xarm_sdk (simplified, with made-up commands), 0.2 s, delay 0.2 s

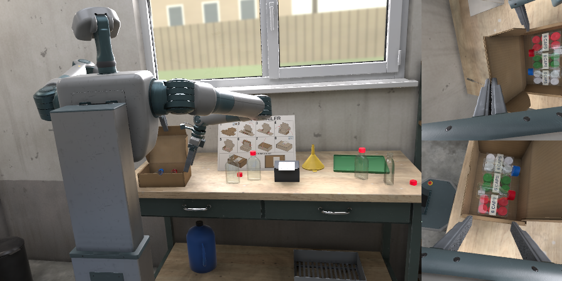R 567 -124 84, 0 36 -93, 100 -1 0, 90. L 673 6 261, 49 0 -87, -87 0 -49, 2. Base. Camera -1138 -556 690, 95 17 -26, 16 -98 -8
right.set_servo_cartesian([567.3, -123.7, 84.5, -179.9, -21.0, 89.7])
right.set_gripper_position(599)
left.set_servo_cartesian([673.5, 5.7, 260.7, -150.5, 0.2, -90.1])
left.set_gripper_position(13)
base.move(0.0, 0.0, 0.0)

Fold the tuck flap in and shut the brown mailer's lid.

right.set_servo_cartesian([566.3, -124.1, 76.7, -180.0, -20.1, 89.7])
right.set_gripper_position(601)
left.set_servo_cartesian([664.0, 5.8, 236.0, -115.9, 0.1, -90.5])
left.set_gripper_position(1)
base.move(0.1, 0.0, 0.0)
